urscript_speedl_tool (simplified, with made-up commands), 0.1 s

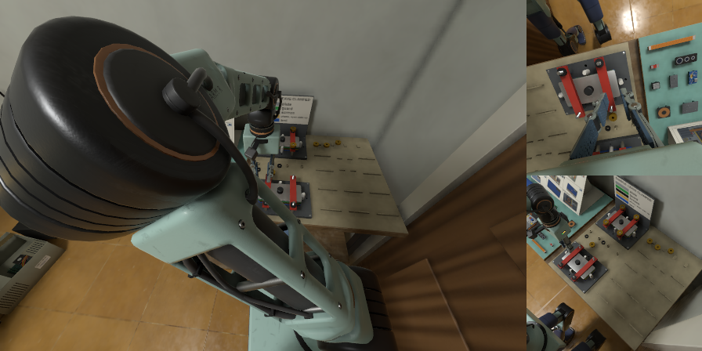R -2 468 407, 1 100 0, -100 1 6, 29. Base. Head 0 49. Camera 559, 0 75 66, 100 0 0

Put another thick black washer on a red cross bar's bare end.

speedl(in_tool([-0.223, 0.038, 0.020, 0.02, -0.01, -0.14]), a=5)
rq_move(195)
set_base([0.000, 0.000, 0.00])
set_head([0.00, 0.00])
